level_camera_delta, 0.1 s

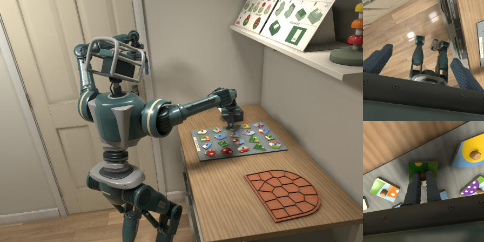R 247 800 1517, 0 100 -1, 100 0 -9, 11. L -291 445 1622, 0 100 0, 86 0 -51, 110. Base. Camera 834, -3 44 90, 100 7 0

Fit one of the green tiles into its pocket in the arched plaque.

R500497500500500500489 L500500500 B500500500
